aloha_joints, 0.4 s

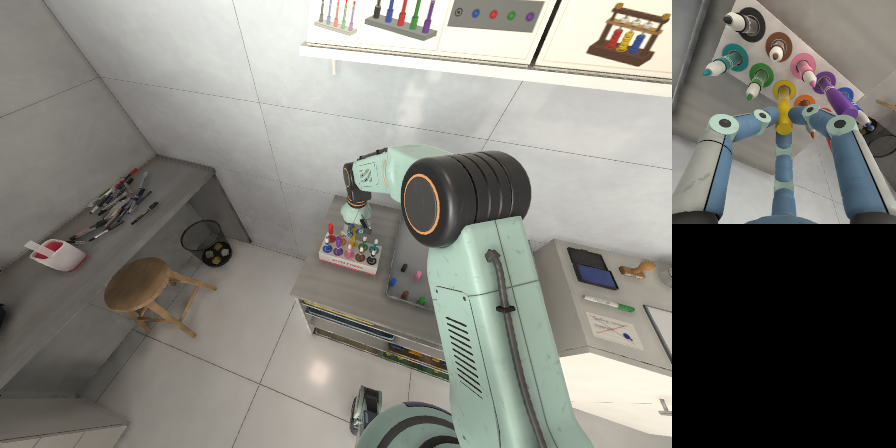R joints -32 46 80 -4 49 -62, 496 313 149, 0 0 -100, -11 99 0, 12, tips 0 -14 146, 12 7 146, -12 7 147. Torso joints 302. Base. Camera 41 233 787, 58 19 -79, 31 -95 0
[-0.552, 0.797, 1.400, -0.072, 0.858, -1.080, 0.08, 0.000, -0.014, 0.146, 0.012, 0.007, 0.146, -0.012, 0.007, 0.147, 0.302, 0.000, 0.000, 0.000]

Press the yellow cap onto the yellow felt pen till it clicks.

[-0.552, 0.804, 1.400, -0.073, 0.850, -1.079, 0.07, 0.000, -0.015, 0.146, 0.013, 0.007, 0.146, -0.013, 0.007, 0.146, 0.302, 0.000, 0.000, 0.000]
